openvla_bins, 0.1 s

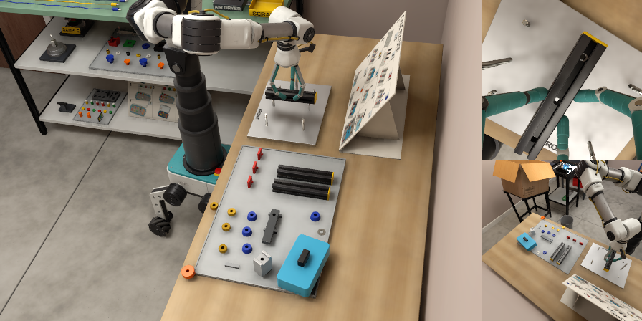R 166 -222 1976, 12 66 74, -27 74 -61, 32, tips 0 -25 200, 17 12 200, -18 12 199. Base. Camera 1375, -9 -68 -72

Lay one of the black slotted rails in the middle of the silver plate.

129 130 129 128 128 128 26 128 128 128 128 128 128 128 128 128 128 128 128
